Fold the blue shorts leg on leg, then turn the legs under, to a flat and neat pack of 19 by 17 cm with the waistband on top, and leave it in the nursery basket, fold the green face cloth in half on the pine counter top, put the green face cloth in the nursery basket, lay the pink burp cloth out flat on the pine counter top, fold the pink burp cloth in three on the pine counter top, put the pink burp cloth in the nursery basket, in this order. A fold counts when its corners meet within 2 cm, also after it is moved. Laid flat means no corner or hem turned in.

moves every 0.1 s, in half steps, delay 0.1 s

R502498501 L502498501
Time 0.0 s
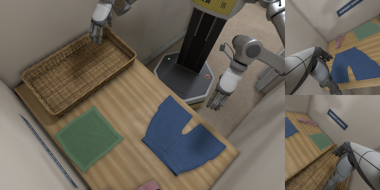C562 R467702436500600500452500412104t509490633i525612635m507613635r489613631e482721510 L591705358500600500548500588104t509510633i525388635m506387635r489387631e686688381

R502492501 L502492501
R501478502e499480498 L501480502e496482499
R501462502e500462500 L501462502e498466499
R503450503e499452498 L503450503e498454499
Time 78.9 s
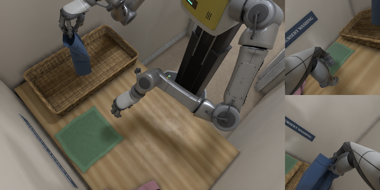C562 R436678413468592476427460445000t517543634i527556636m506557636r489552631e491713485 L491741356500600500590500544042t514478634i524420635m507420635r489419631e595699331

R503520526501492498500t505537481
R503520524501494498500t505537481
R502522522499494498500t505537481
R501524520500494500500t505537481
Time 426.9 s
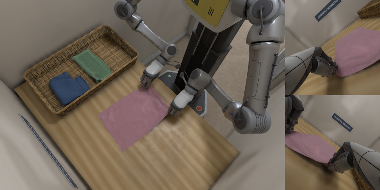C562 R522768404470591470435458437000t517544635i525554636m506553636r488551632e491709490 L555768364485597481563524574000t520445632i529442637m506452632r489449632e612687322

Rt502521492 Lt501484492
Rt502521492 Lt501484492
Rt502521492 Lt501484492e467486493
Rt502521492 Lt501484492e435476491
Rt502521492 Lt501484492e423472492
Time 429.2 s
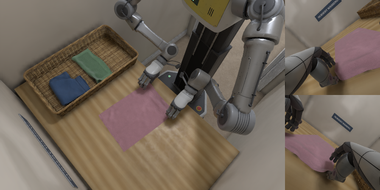C562 R522768404470591470435458437039t514523634i525578636m507578635r489579631e491709490 L555768364484597481563524574039t514477634i525422635m507422635r488421631e594680321

hold
R502498508 L504498499500498500500
R507498519502500499500 L510496493500494500500
R509498526503500497500e494498510 L516496489502492499500e529500492
R510496528503500497500e493496512 L518496489503492497500e537500492
R506494523505500495500e493496512 L514494490503494497500e535496490
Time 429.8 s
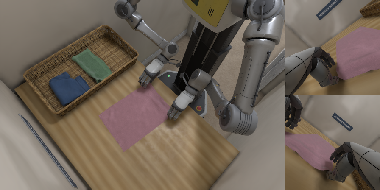C562 R523768407471591471434459437039t514523634i525578636m507578635r489579631e490709492 L557767362485597481560524576039t514477634i525422635m507422635r488422631e597680320

R504492513507500494500e492494508 L507490494503496497500e526492491
R499486504506500492500e488492501 L500486494505498496500e523486487
R494480500508502492500 L496480493509500493500e520476482
R493476498510500491500 L491474490509504493500e521470480
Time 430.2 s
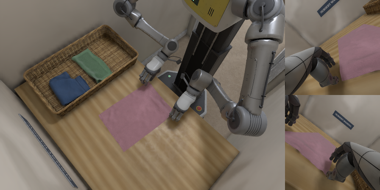C562 R524767410475594475433465435039t514523634i525578636m507578635r489579631e489707494 L559766360489598484558520579039t514477634i525422635m507422635r488422631e604679318

R495474495510500491500 L487470491509506493500e528468480
R492472494509500489500 L485470492509506493500e524468481
R490474493509500489500 L483474490507506494500
R489474489508500492500 L479476493507506496500
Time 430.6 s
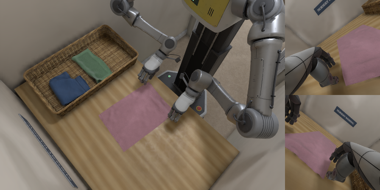C562 R523762409482597482430475433039t514523634i525578636m507578635r489579631e485704493 L556760358494599491561511578039t514477634i525422635m507422635r488422631e609673314

R487478485508502492500 L476478496505508496500
R484478481508502492500 L473480499505510495500
R481480478508502492500 L471482500505510495500
R481482476506504492500e483482478 L469482502503510497500
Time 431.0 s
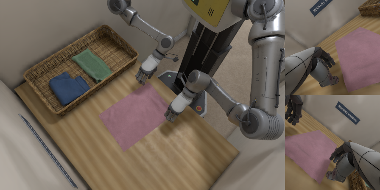C562 R520757406488599489428484432039t514523634i525578636m507578635r489579631e482702491 L551756357497600496566505575039t514477634i525422635m507422635r488422631e607666311

R480482472506504492500 L469482502503510497500
R480482472507504494500 L470486504503510497500e474476495
R480486472505502495500 L470488504502508499500e474480497
R482488474505502495500 L471488506502508499500
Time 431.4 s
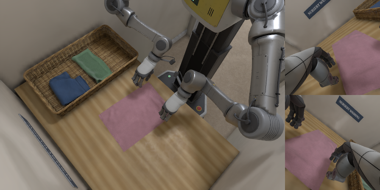C562 R516754400494600494426492433039t514523634i525578636m507578635r489579631e479699486 L545753357500600499572501570039t514477634i525422635m507422635r488422631e603661310

R483488478503504495500 L474490505502508499500
R490492486501502498500 L483494505500506500500
R496494495 L493496504
R500498500500500500500
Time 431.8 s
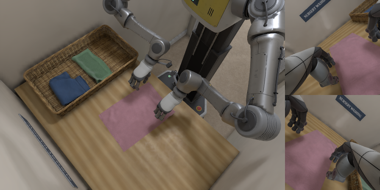C562 R512752395497600497424496435039t514523634i525578636m507578635r489579631e478697482 L539752358500600500575500566039t514477634i525422635m507422635r488422631e599659310

hold
L501498502
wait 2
L500500500
hold
L501498502
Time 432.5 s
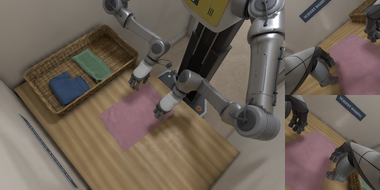C562 R512752395497600497424496435039t514523634i525578636m507578635r489579631e478697482 L539752358500600499575501566039t514477634i525422635m507422635r488422631e599659310

hold
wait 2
R498498501 L498498501 B499500500
R497498497 L497498497 B497499500
R495498495 L495498495 B495498500
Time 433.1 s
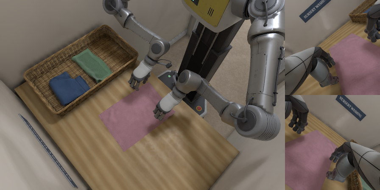C562 R512752394497600497424496435039t514523634i525578636m507578635r489579631e478697482 L539752357500600499575501566039t514477634i525422635m507422635r488422631e599659310

R494498493 L494498493 B494498500
R491498490 L491498490 B492498500
R489498484 L490498486 B490497500
R487498483e492490486 L487498483e493484496 B489496500
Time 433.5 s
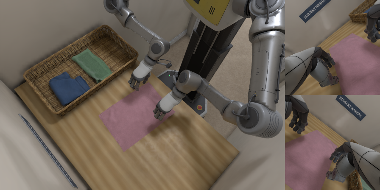C562 R512752394497600497424496435039t514523634i525578636m507578635r489579631e479696483 L539752358500600499575500566039t514477634i525422635m507422635r488422631e601658311

R485498483e491488484 L486498481 B488496500
R482498480 L484498480 B487496500
R481498478 L481498478 B485495500
R483498478 L483498476 B485495500
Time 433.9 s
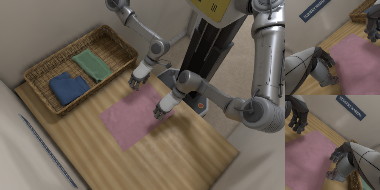C562 R512752394497600498424496435039t514523634i525578636m507578635r489579631e481694484 L539752357500600500575500566039t514477634i525422635m507422635r488422631e604655315

R483498478 L483498478 B484495500
R481496476 L481496478 B485495500
R481498476 L481498476e491486498 B484495500
R481498476 L481498476 B485495500
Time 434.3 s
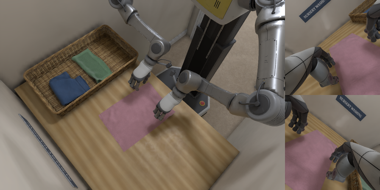C562 R512752394497600498424496435039t514523634i525578636m507578635r489579631e485693487 L539752358500600499575500566039t514477634i525422635m507422635r488422631e608653320

R481498478e495488481 L481498478 B485495500
R482498480e493486481 L482498480 B486495500
R484498481 L484498480 B486496500
R487498483 L487496483 B488496500
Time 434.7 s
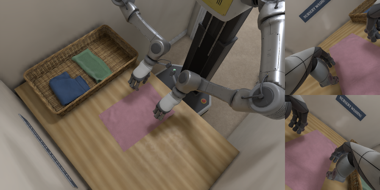C562 R512752395497600498424496435039t514523634i525578636m507578635r489579631e488691489 L539752358500600500575500566039t514477634i525422635m507422635r488422631e610650325

R487498485 L489496484 B489496500
R488498487 L488498487 B491497500
R491498490 L489498491 B492498500
R493498491 L493498491 B494498500
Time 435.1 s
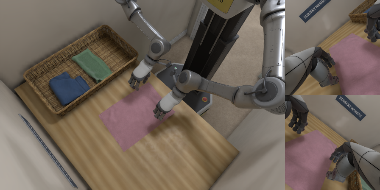C562 R512752395497600497424496435039t514523634i525578636m507578635r489579631e491690491 L539752358500600499575501566039t514477634i525422635m507422635r488422631e613649329

R496498495 L496498495 B496498500
L498498499
R499498502
hold
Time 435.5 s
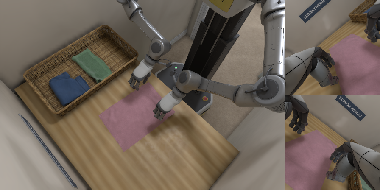C562 R512752395497600497424496435039t514523634i525578636m507578635r489579631e492690492 L539752358500600499575501566039t514477634i525422635m507422635r488422631e614649331

hold
hold
hold
R493500498t500498500i500502500m500502500r500502500 L493500498t500502500i500498500m500498500r500498500
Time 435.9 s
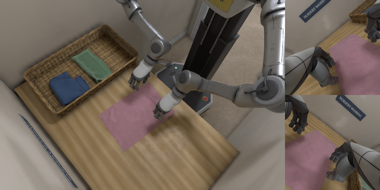C562 R512752395497600497424496435039t514523634i525578636m507578635r489579631e492690492 L539752358500600499575501566039t514477634i525422635m507422635r488422631e614649331

R485504490 L485502492500502500500
R479506483 L477504486r500498500
R476506482 L475506484498502501500
R474506480 L474506482498502501500
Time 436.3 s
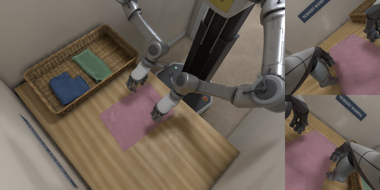C562 R509753392497600498424496435042t514521634i525580636m507580636r489581631e492689490 L535753355500600499576500565042t514479634i525420635m507420635r488419631e613649331

R472506481500502500500 L472506483501504502500e481502505
R471506477 L469508479e479502506
R468506476 L469508478498504501500e479504506
R466508476 L466508476498504501500e479504506
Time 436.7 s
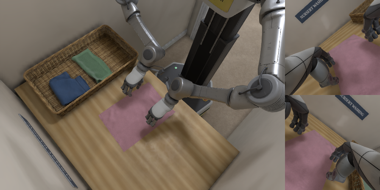C562 R503755387497600498424497435042t514521634i525580636m507580636r489581631e492688487 L529755350499600500577501563043t514479634i525420635m507420635r488419631e610649332

R466508476 L466506476e479508508
R468508476 L467508478499502502500e479506508
R468508476 L469508479499504502500e479508508
R469508478500502500500 L469506479
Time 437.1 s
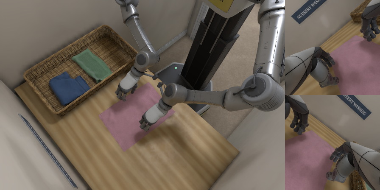C562 R496757381498600498424497435042t514521634i525580636m507580636r489581631e493686483 L522757345499600499579502561043t514479634i525420635m507420635r488419631e606650333

R471506479 L469506479500502500500
R474506480e508490475 L472506483498504501500
R474506482e506490478 L475506484
R479504485e507494479 L480504487499502502500
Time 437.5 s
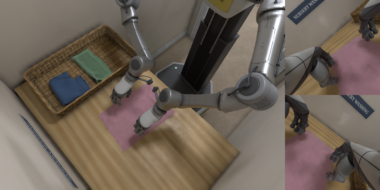C562 R489759376498600499423497436042t514521634i525580636m507580636r489581631e494685479 L516759340499600498581502559043t514479634i525420635m507420635r488419631e602652334

R484504488 L483502490501502502500
R490500494 L490500494
hold
hold
